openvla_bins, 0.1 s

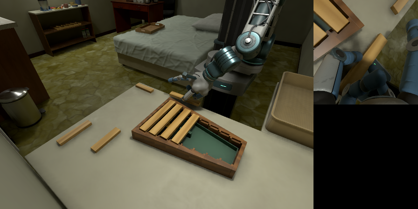R 138 -38 790, -43 46 77, 58 -52 63, 23, tips 0 -22 159, 107 0 151, 0 20 159, 23 0 98. Base. Camera 507, -1 -78 -63

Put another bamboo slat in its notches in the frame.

128 124 121 128 120 121 13 128 128 128 128 128 128 128 128 128 128 128 128 128 128 128
